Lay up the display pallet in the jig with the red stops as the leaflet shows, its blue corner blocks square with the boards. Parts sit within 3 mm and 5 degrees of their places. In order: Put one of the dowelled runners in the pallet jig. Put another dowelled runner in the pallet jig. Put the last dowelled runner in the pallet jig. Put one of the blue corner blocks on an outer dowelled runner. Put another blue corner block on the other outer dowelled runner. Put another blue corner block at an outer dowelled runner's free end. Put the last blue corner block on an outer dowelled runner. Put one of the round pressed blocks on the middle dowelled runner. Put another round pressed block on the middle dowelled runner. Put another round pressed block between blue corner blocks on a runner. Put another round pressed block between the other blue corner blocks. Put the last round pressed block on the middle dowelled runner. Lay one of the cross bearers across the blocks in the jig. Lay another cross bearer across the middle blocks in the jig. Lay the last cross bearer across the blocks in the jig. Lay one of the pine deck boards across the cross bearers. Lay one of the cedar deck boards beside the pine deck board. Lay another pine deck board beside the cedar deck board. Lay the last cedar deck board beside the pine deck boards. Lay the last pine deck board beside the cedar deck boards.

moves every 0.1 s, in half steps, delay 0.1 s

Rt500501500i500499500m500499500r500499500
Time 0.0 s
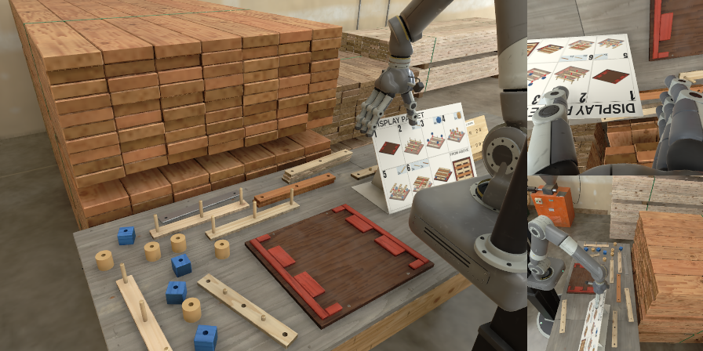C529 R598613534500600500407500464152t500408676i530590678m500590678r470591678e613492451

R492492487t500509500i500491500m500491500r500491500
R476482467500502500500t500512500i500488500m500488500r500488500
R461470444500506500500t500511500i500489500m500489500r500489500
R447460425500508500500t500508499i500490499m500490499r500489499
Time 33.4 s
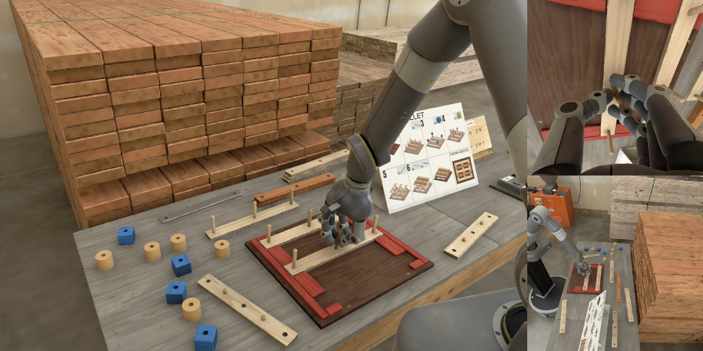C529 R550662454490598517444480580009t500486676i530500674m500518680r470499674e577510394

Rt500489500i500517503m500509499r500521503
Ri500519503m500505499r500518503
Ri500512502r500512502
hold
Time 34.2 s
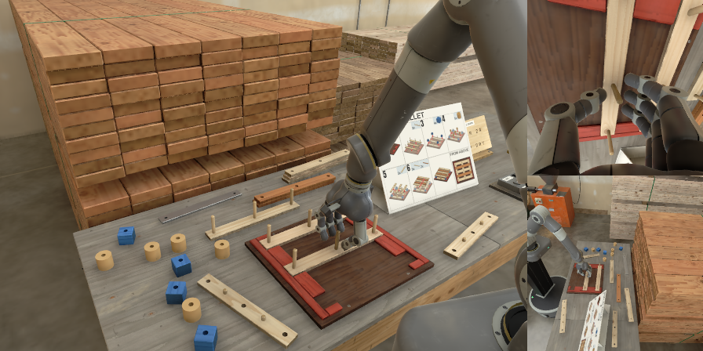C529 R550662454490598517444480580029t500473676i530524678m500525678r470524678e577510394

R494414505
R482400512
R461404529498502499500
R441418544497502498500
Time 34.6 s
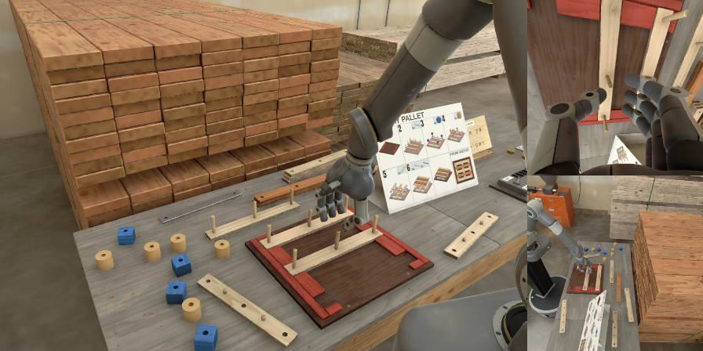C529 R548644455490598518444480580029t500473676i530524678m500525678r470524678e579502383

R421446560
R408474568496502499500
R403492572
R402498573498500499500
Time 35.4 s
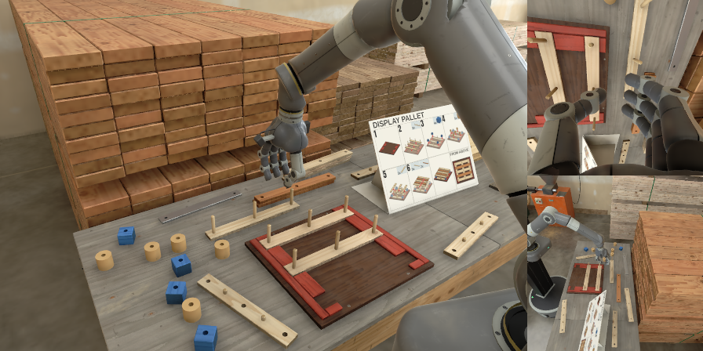C529 R510631483492599513446485583029t500473676i530524678m500525678r470524678e559520397

R435546550
R454562536502502501500
R473562522
R488552511
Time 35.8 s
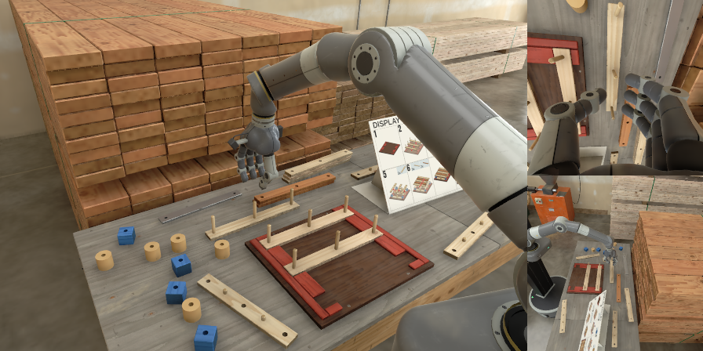C529 R495641494493599511446487583029t500473676i530524678m500525678r470524678e548541407

R498532503
hold
R500500500
hold
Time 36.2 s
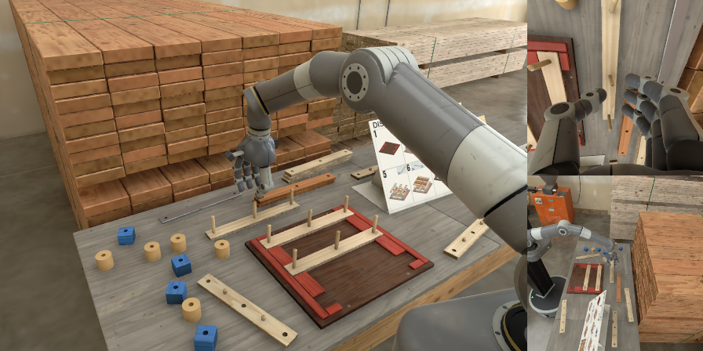C529 R493649496492599512446486583029t500473676i530524678m500525678r470524678e547546408

hold
R501518498
R502540497
R501556498498500499500
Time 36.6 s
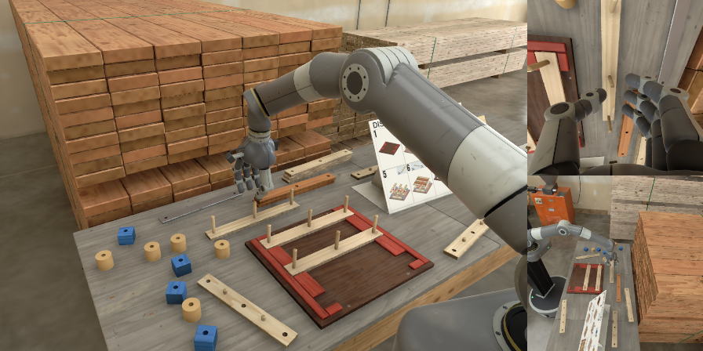C529 R493650496492599512446485583029t500473676i530524678m500525678r470524678e547546408

R500558500
R501550498
R501536498
R500520500
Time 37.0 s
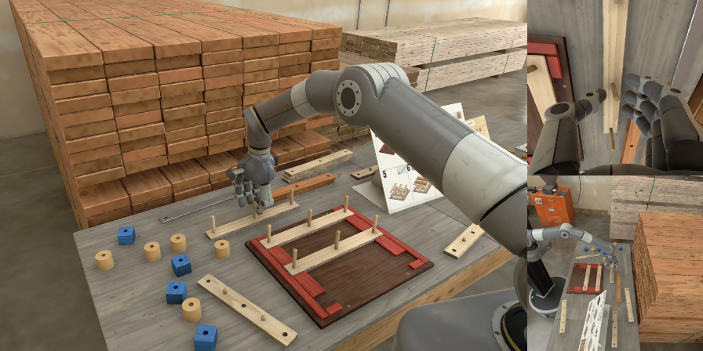C529 R493663495493599511446487583029t500473676i530524678m500525678r470524678e546553410

hold
hold
hold
Rt500502500i500498500m500497500r500498500
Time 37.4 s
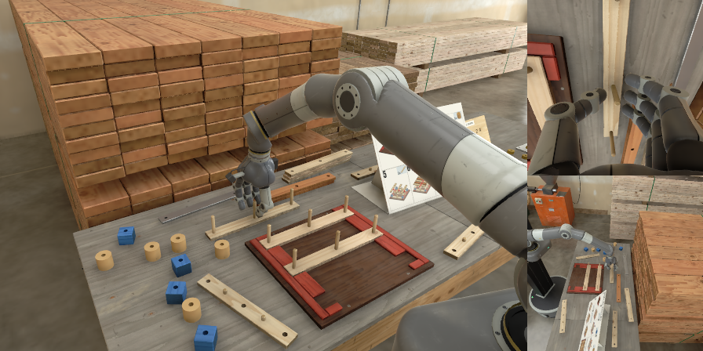C529 R493665495493599511446486583029t500473676i530524678m500525678r470524678e545555411

Rt500505500i500495500m500494500r500496500
hold
Rt500505500i500495500m500494500r500495500
Rt500505500i500495500m500494500r500496500
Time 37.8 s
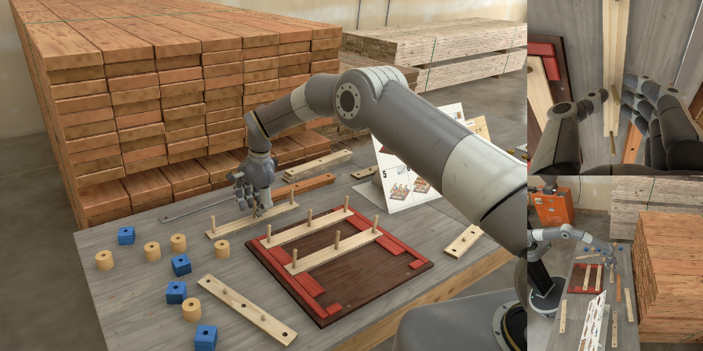C529 R493665495493599512446486583020t500477676i530520678m500520678r470521678e545555411

Rt500505500i500495500m500494500r500496500
Rt500505500i500495500m500494500r500495500
Rt500505500i500495500m500494500
Rt500505500i500495500m500494499r500495500
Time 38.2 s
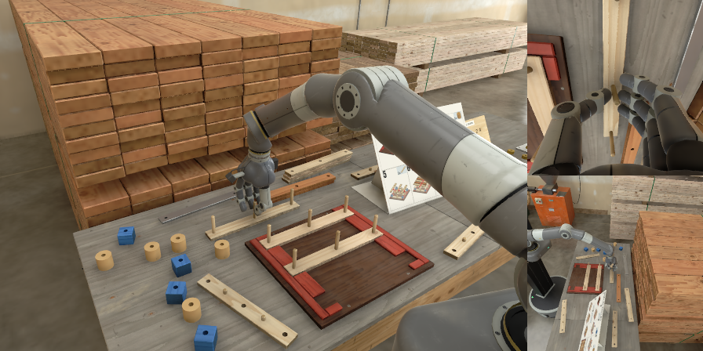C529 R493665495493599512446486583009t500482676i530515678m500514679r470516678e545555411

Rt500499500i500495500m500499499r500495500
Rt500499500i500495500r500495500
Ri500495500r500495500
Rt500503499i500499500m500497499r500499500
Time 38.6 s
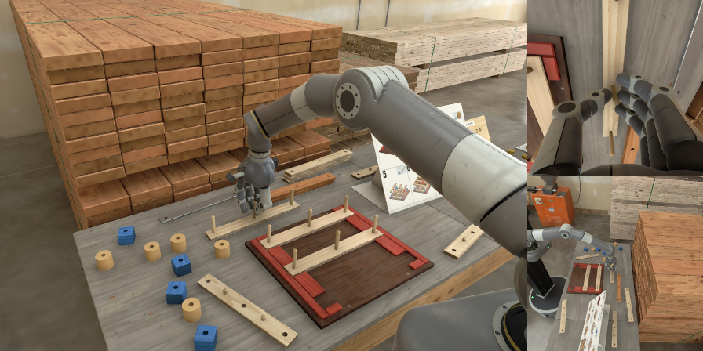C529 R493665495493599512446486583009t500482676i530509678m500514678r470510678e545555411

Rt500510496i500497498m500494498r500497498
Rt500517493i500494497m500490497r500495497
Rt500519491i500493496m500488495r500493496
R500498500t500517492
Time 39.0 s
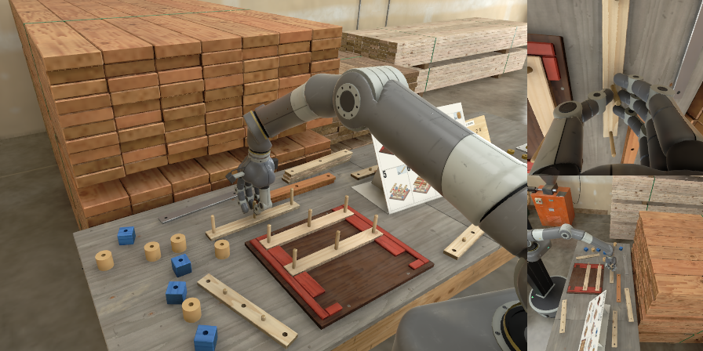C529 R493665495493599512446486583005t500487675i530505676m500515679r470506676e545555411

R500484500t500515494i500496499m500484494r500496499
R501464498t500512495
R505438496i500499500m500481493
R509418494t500512495i500499500m500480493r500499500
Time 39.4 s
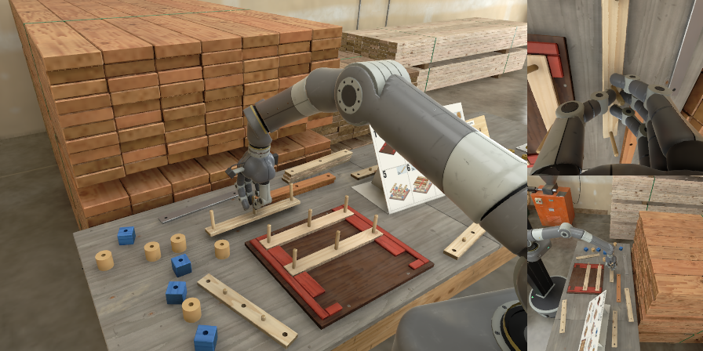C529 R493660495493599512446486583004t500490674i530500675m500517680r470501674e546552410

R523408480
R540412462500500500500
R559432446i500499500m500479492r500499500
R574456434500500500500
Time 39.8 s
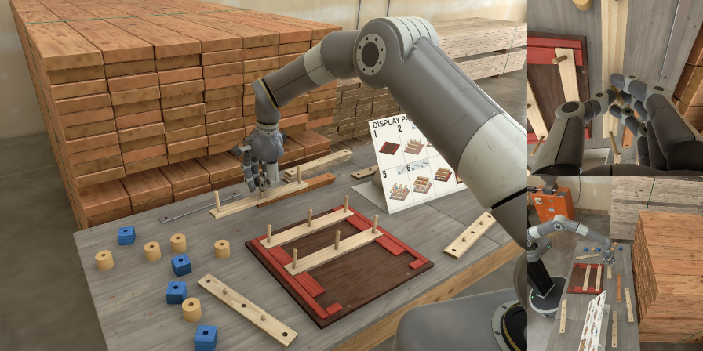C529 R500640489492599513446485583004t500490674i530499675m500517680r470501674e551535404

R580480429
R581494424500500500500
R583500424
R583498424i500499499m500478491r500499499
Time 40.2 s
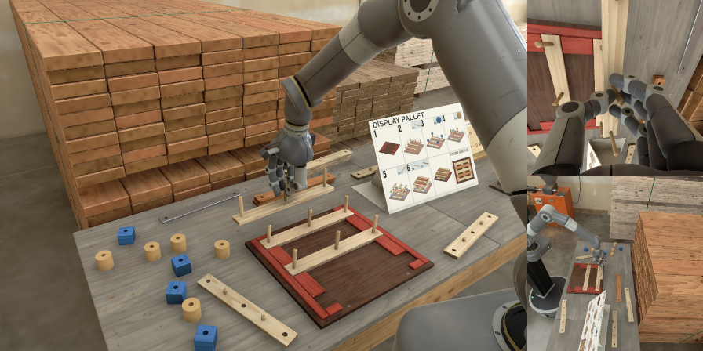C529 R518637473491599514446483583004t500490674i530499674m500517680r470500674e562514393

R582498425
R582500425500500500500
R583500424
R583500424
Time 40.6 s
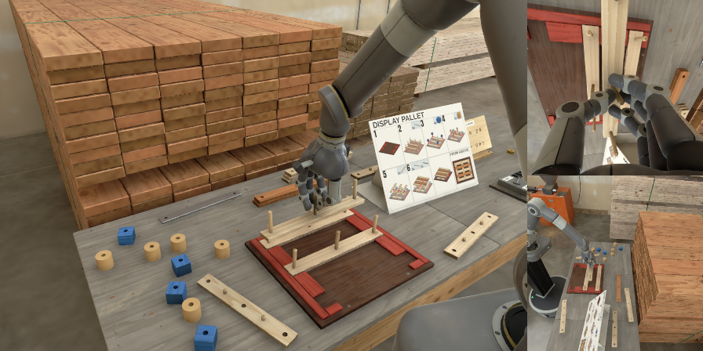C529 R536637456491598515447482583004t500490675i530498674m500517680r470499673e572502382

R582502425499500502500
R581506427
R580520429
R571538435500502500500
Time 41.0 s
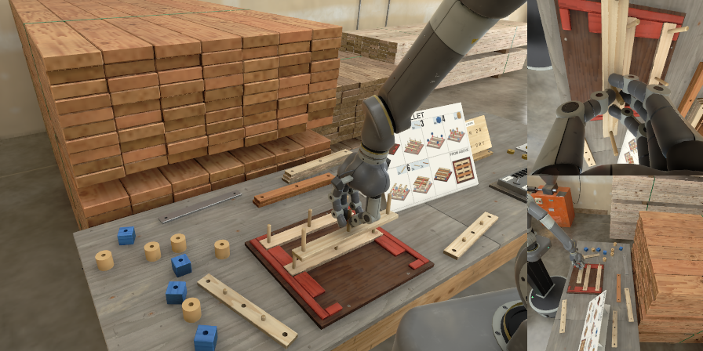C529 R552637441490598516447481583004t500490675i530498674m500517680r470499673e582494370

R553556451
R536564469498500499500
R520560482
R508548491t500512495m500477490
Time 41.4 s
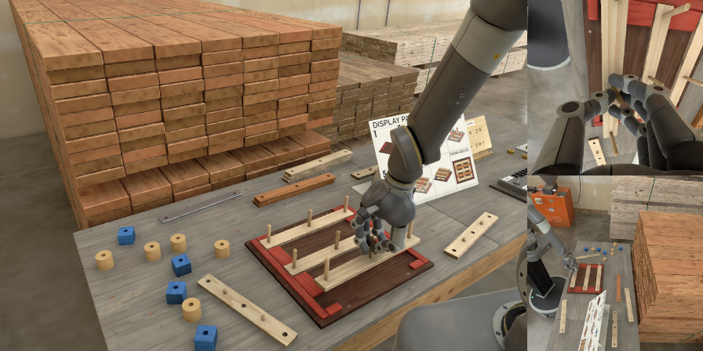C529 R565648430490598516447481583004t500490675i530498674m500517680r470499673e587495373

R502528497
hold
hold
hold
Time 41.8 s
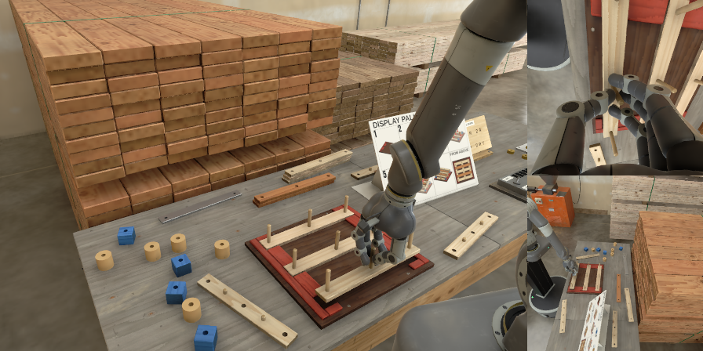C529 R566656429490598515447482583004t500489675i530498674m500516680r470499673e587498379

R500504500503502502500
R501510498508502503500
R502514497508502503500
R501514498507502505500
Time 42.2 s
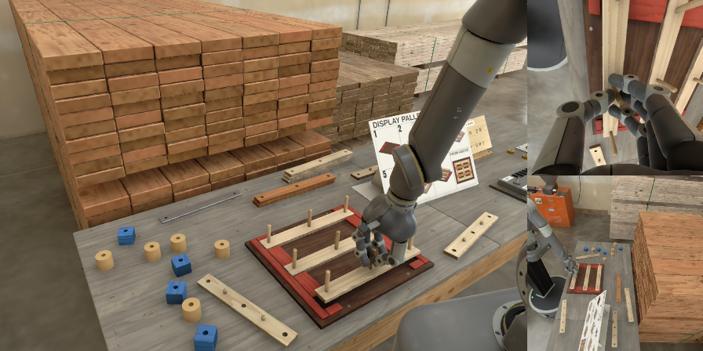C529 R566657429489598519448478583004t500489675i530498674m500516680r470499673e587498379

R500512500505502503500
R501512498
R501510498
R500508500
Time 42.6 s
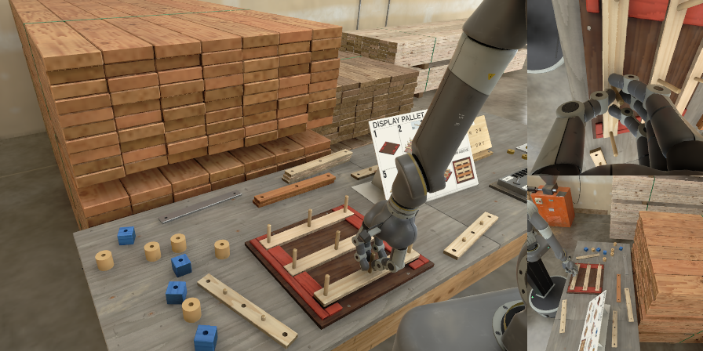C529 R566660429487597521450475583004t500489675i530498674m500516680r470499673e589500382

R498504499
R497502498
Rt500511495m500476489
R498502499
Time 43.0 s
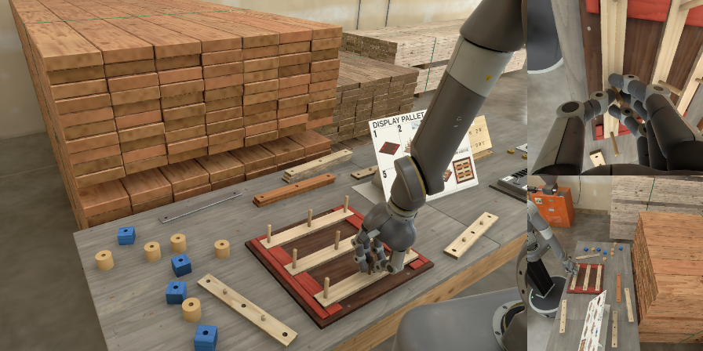C529 R566661428487597522450475583004t500489675i530498674m500516680r470499673e588501383

R498504499
R500504500
R502506501
R502506501
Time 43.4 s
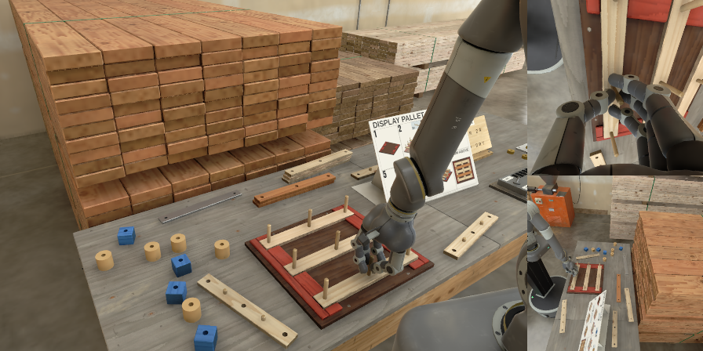C529 R565662428487597521450475583004t500489675i530498674m500516680r470499673e588501384

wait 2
R502502501t500508497m500483493
Rt500503499m500494498
Rt500499500i500501500m500501500r500501500
Rt500498500i500502500m500502500r500502500
